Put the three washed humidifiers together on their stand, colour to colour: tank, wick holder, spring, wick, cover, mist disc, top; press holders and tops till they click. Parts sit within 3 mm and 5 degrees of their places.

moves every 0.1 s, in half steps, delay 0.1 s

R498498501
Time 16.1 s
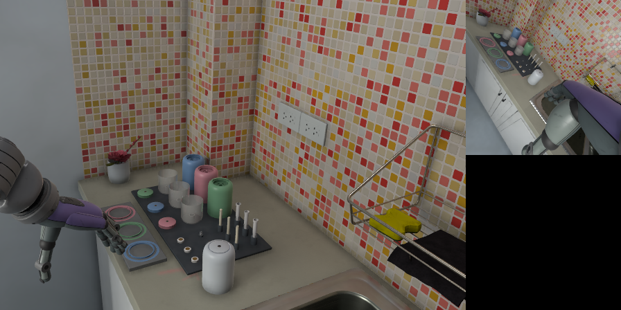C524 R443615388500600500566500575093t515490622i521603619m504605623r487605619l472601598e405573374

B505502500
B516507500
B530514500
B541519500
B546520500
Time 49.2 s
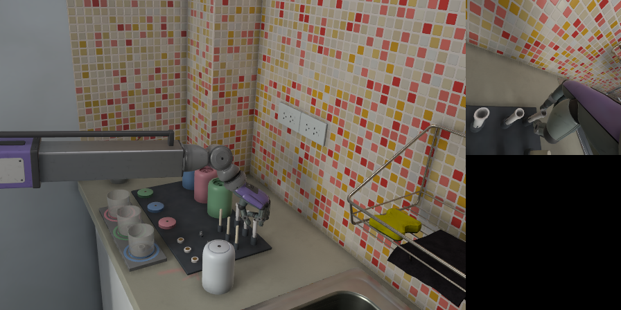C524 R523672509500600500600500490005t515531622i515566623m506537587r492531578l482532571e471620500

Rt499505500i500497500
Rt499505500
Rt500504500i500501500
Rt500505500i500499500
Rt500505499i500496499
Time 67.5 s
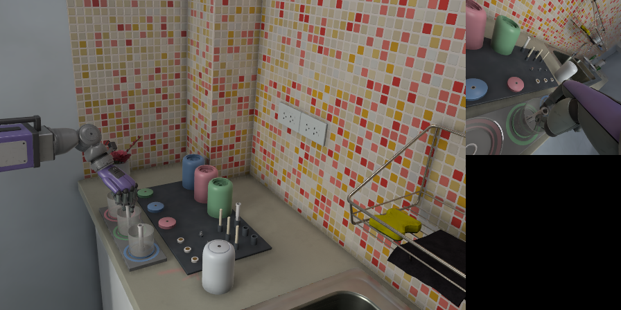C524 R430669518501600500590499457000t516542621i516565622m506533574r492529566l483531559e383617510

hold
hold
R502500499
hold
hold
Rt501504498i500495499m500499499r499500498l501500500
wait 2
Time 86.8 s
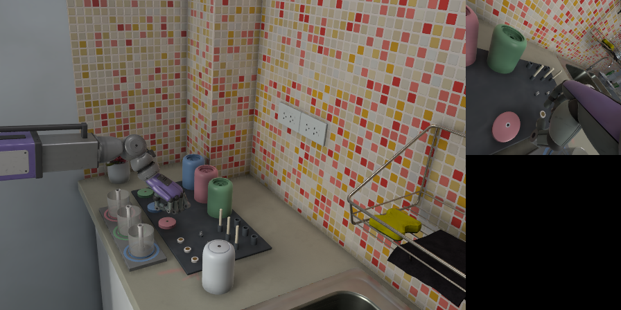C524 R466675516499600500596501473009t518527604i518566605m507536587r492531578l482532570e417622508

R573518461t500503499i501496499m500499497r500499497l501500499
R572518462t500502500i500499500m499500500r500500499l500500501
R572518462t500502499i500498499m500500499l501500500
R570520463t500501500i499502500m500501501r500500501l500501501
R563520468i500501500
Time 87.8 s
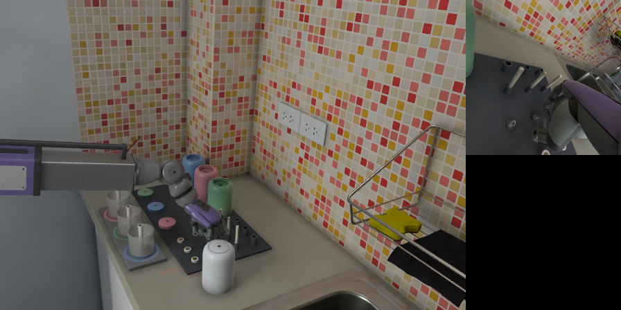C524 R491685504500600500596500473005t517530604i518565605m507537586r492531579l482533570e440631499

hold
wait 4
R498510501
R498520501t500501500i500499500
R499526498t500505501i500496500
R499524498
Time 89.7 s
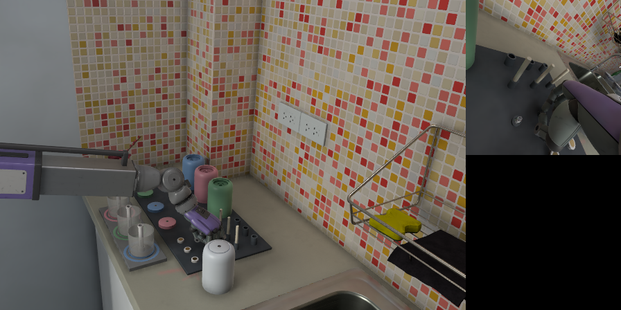C524 R491690504500600500596500473000t518537603i520556603m507535583r492531576l482532567e440636499

Rm500498496r500499496l501500496
R497484500m500498496r500499496l501499496
R493460498500502500500m500499496r500499496l501499496
R472444493500506500500m500499496r500499496l501500497
R439438485500510500500m500499496r500499496
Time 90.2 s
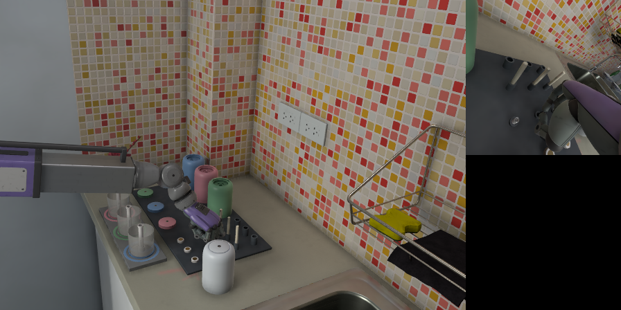C524 R489684504500600500596500471000t518538604i519556603m507533578r492529570l484531561e438630499

R412442478500514500500
R398442473500516500500m500500497r500500496l500500499
R395444473500516500500
R394444474500516500500
R394444474500518500500
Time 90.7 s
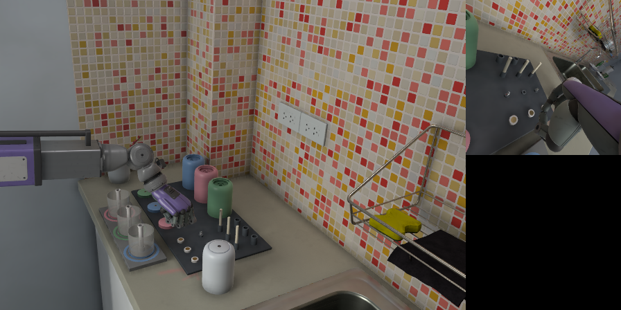C524 R465670498501600500591499460000t518538604i519556603m507533574r492529567l483531559e415618495

R395444473501518502500
R408456476500516503500
R429478481500512503500
R457498489
R482502496
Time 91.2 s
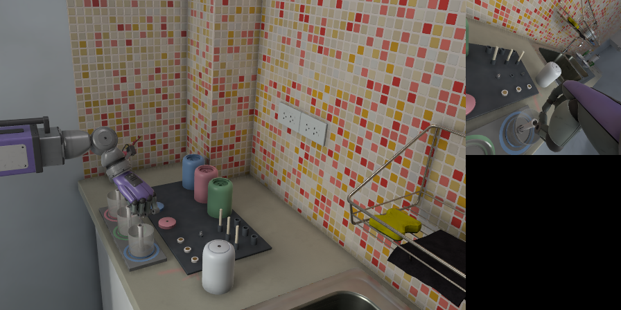C524 R445662493500600500586500449000t518538604i519556603m507533574r492529567l483531559e397611492

R494500499498502501500
hold
hold
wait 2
R502500499
hold
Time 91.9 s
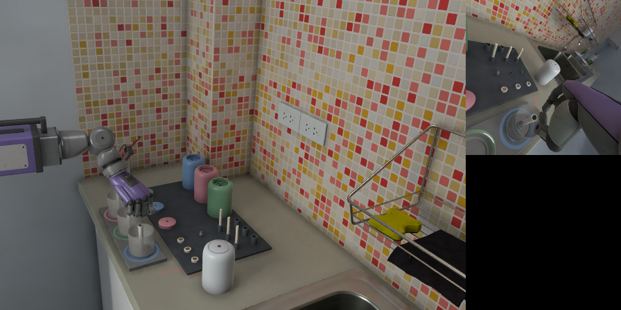C524 R445662493500600500586500449000t518538604i519556603m507533574r492529567l483531559e397611493

hold
hold
R499502498
R499506498
R499510498
R499510498
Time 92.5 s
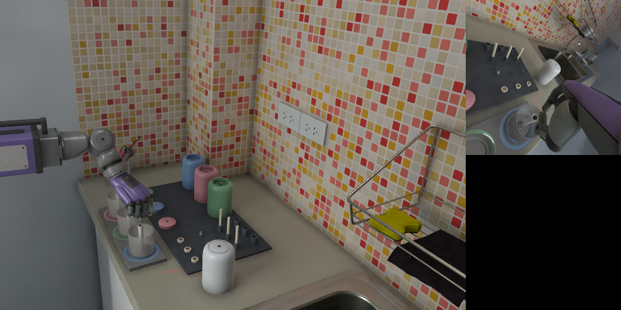C524 R445664493500600500586500449000t518538604i519556603m507533574r492529567l483531559e397613492

R499510498
R500510500
R500510500
R500508500
R499508498
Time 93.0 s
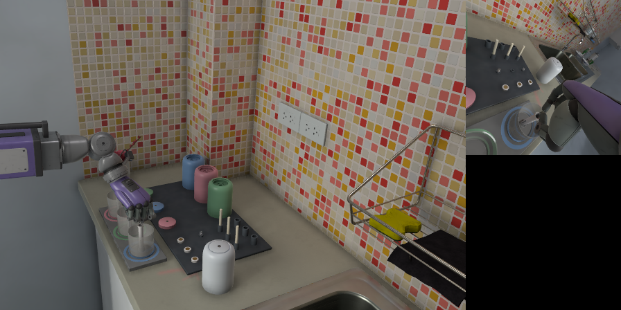C524 R445666493500600500586500449000t518538604i519556603m507533574r492529567l483531559e397615492

R499510498
R499508498
R500506500
hold
R500502500
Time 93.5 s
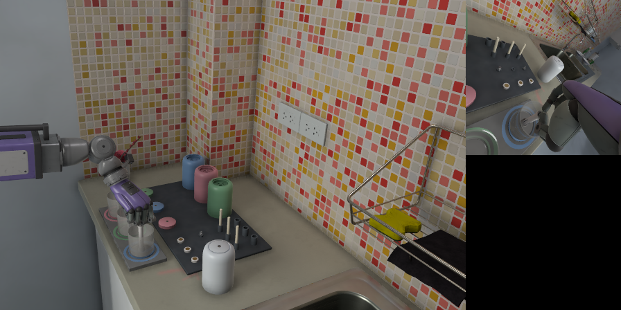C524 R445668493500600500586500449000t518538604i519556603m507533574r492529567l483531559e397616493

R499502498
R499504498
hold
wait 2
Rt500502498i500498499
R500500500t500500501i500501500r500500501
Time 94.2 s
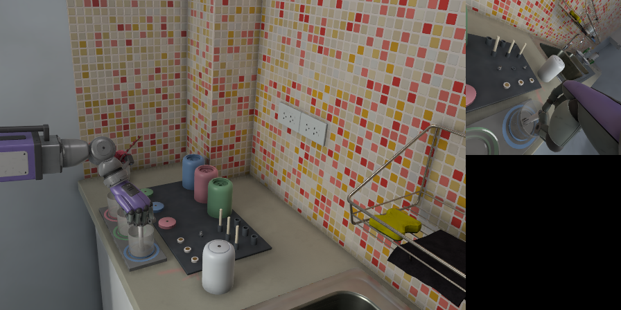C524 R445669493500600500586500449000t518538604i519556603m507533574r492529567l483531559e397617492

Rt500499500r500500501
Rr500500499
Rt500499499i500501500r500500499
Rt500498499
Rt500494501i499505501m500500501r499500500
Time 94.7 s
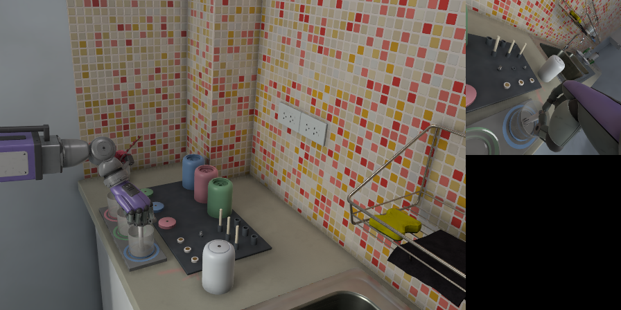C524 R445669493500600500586500449000t518536604i519558603m507533574r492529567l483531559e397617493

Rt500492501i498509502m500501506r500500503l500500502
Rm500502507r499502505l499501509
Rt500498500m500501505r500502506l499501508
Ri500501500m500501503r499502505l500501504
Rm500501503r500501503l500501502
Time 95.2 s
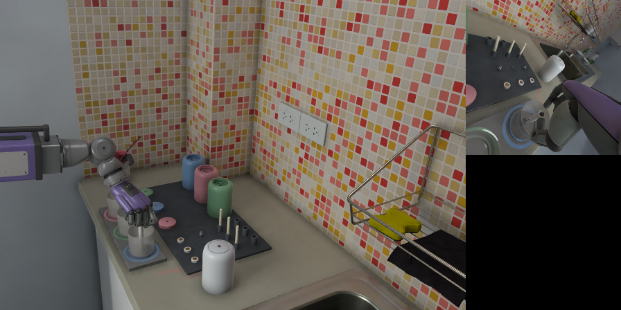C524 R445669493500600500586500449007t518529605i518566605m507534580r492531574l482531566e397617493

Rr500501503l500501502
Rm499501503r500500502
Rm499501503r500500502l500500504
Rm500501503
Rm500501503l500500502
R502496499t500501499
R510478497500496500500i500499500
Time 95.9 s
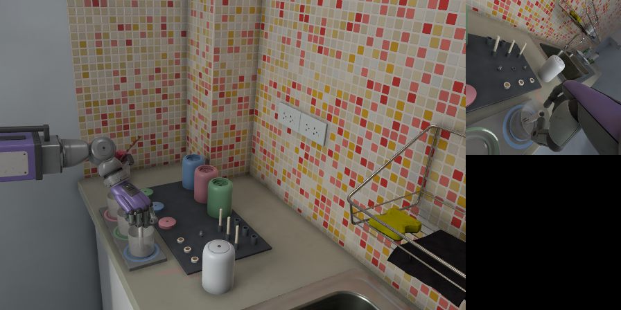C524 R445669493500600500586500449007t518529604i518566605m506536586r491531578l482532570e397617493

R528460497500490500500t500501500
R564466500502478499500
R598484502502466499500
R619496499500460500500
R623500499500460500500l500500501
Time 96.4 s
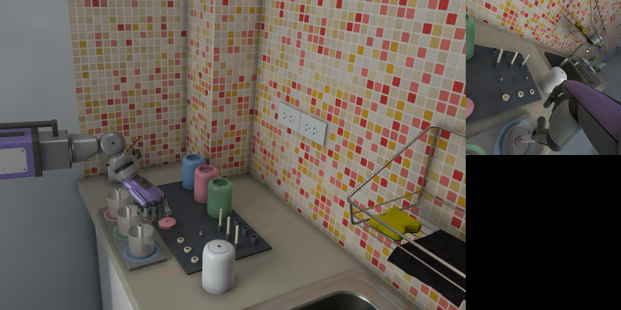C524 R459664493500600500593500464006t518530604i518566605m506536587r491531578l482532570e412612489

R622500500502462499500
R622504500500464497500
R614520500500468497500
R602542500500472497500
R573566498502476499500
